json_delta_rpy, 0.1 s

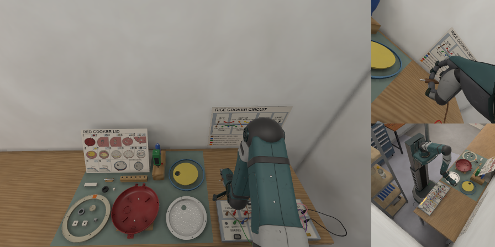R 537 25 177, 37 -2 -93, 93 6 37, 1, tips 18 34 107, 24 55 109, 7 46 62. Base. Camera 24 182 1015, 74 8 -66, 10 -99 0

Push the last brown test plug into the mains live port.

{"arm": {"position": {"x": -3.0, "y": -0.5, "z": 10.4}, "rotation": {"roll": -3.9, "pitch": -0.3, "yaw": 2.3}, "grip": 0.00, "thumb": {"thumb_x": 0.3, "thumb_y": 2.4, "thumb_z": -0.8}, "index": {"index_x": 0.7, "index_y": -1.5, "index_z": -1.8}}}
